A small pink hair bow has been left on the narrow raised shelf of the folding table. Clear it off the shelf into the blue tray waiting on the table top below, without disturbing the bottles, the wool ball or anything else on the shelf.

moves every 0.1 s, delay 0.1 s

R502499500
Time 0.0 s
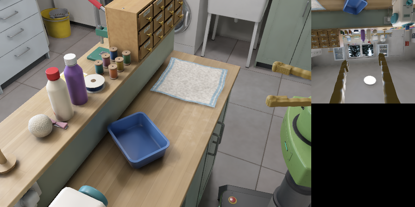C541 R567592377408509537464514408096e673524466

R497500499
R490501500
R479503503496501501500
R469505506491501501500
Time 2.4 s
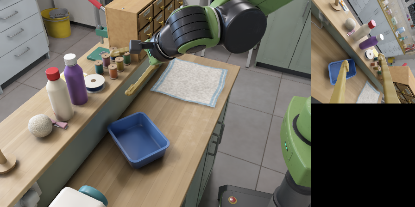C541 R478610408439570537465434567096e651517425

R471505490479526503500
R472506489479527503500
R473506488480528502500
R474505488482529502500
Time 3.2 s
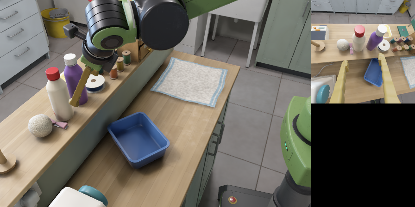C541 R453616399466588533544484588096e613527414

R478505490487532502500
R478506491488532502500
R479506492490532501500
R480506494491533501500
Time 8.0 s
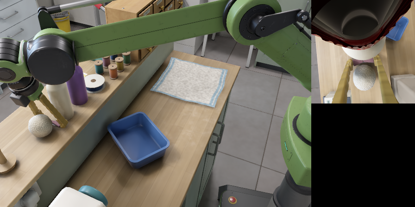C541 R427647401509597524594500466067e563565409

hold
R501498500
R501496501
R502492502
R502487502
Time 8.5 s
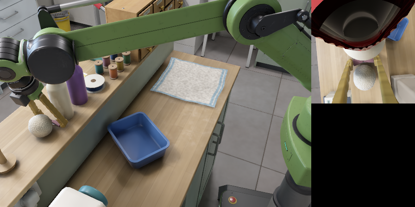C541 R427646401509597524594500466067e564565410

R502483501
R501477500
R502472498
R507468491500496500500
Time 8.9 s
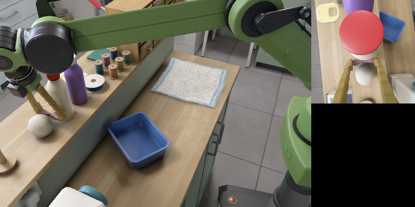C541 R427637402509597524594500466067e565563410

R513467484499491501500
R522476482498483501500
R528488485496477501500
R533498488496473501500
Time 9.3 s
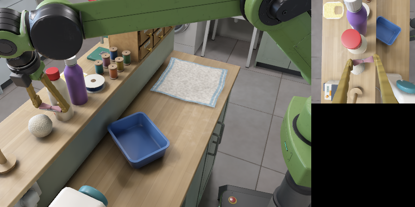C541 R435628395502597523599501487067e576552409

R537505492497471501500
R541511499498469502500
R544519509499467502500
R546525517500466503500
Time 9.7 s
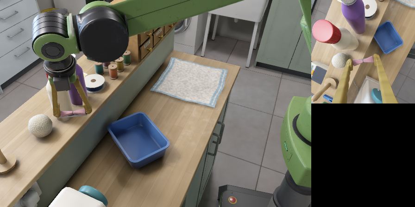C541 R451633395490598518595504532067e597535413

R545532524501466503500
R543535528502466503500
R540539530503467503500
R537542531505468503500
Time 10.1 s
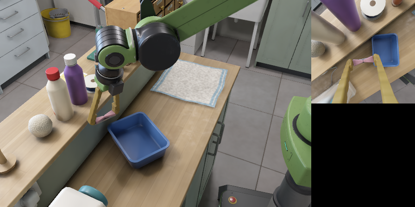C541 R467646405477597513572508569067e611528418

R534544531506468504500
R530544529507470504500
R525542525507474504500
R520538520506478503500
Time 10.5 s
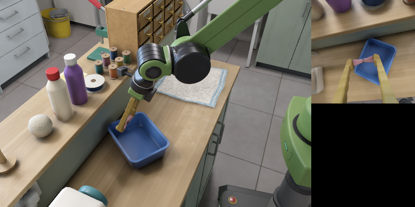C541 R480665417466594508535505594067e619524423

R515531516504485502500
R512524512503492501500
R508517508502497500500
R505511505
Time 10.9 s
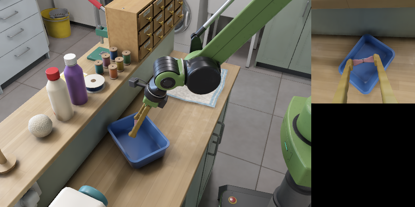C541 R486679424461592506516500599067e614526425

R503504503
R502500500500500500500
hold
hold
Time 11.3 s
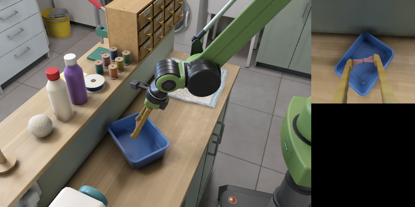C541 R487681425461592506516500599067e613526425

R500504500
R500511500
R501521500
R501527499
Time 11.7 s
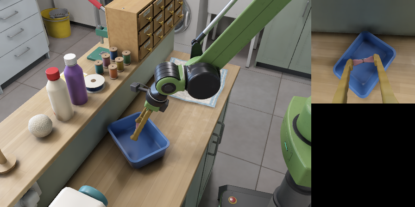C541 R486684425461592506516500599067e611527425

R501528499
R501524499
R502519500
R501515500
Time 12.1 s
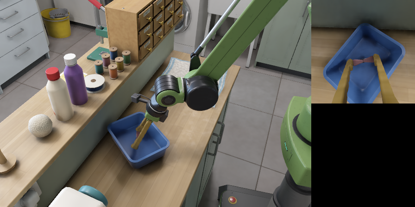C541 R486695425461592506516500599067e601532424

R501510500
R501506499
hold
hold
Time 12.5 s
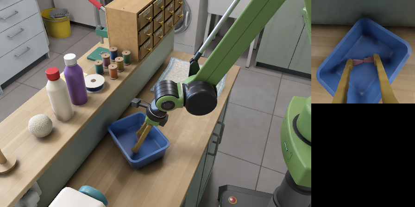C541 R486700425461592506516500599067e596535424

hold
R501498500500500500514
hold
hold
hold
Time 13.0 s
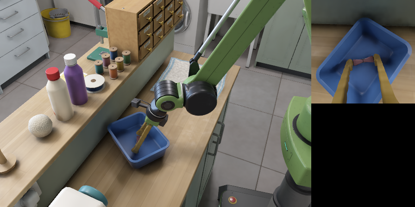C541 R486700425461592506516500599073e596535424

hold
hold
R501496500
R501490500
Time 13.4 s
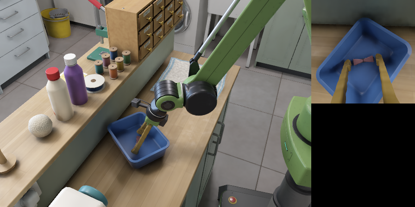C541 R486699425461592506516500599081e597534424

R501479500
R501466499
R502458499
R503454499
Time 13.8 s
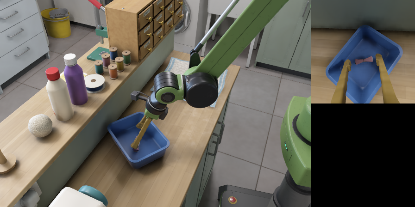C541 R487687425462592506516500599081e607529425

R505457500
R508463500
R509472500
R507482499
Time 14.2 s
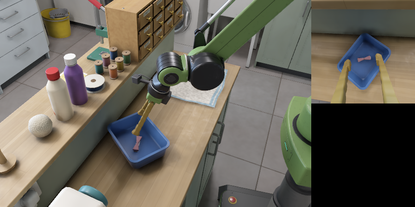C541 R489672425462592506516500599081e622523425

R504490499
R502495499
hold
hold
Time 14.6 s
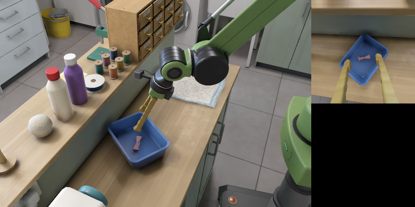C541 R490670425461592506516500599081e625522426

R501499500
hold
hold
hold
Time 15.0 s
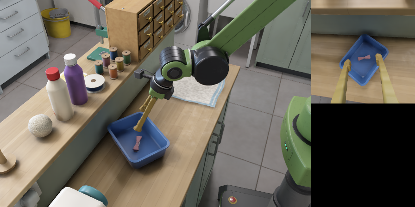C541 R490670425461592506516500599081e625522426

hold
hold
hold
hold
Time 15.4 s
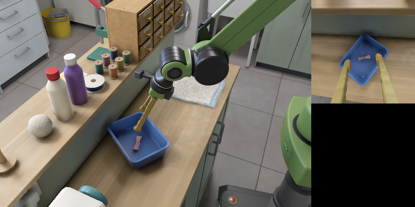C541 R490670425461592506516500599081e625522426

hold
hold
hold
hold
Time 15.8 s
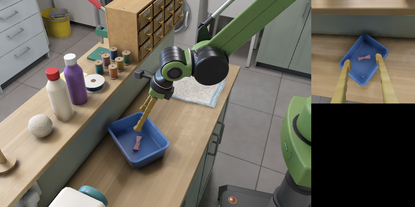C541 R490670425461592506516500599081e625522426

hold
hold
hold
hold
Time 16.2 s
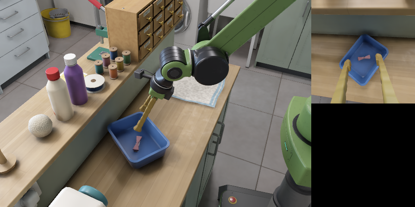C541 R490670425461592506516500599081e625522426

done
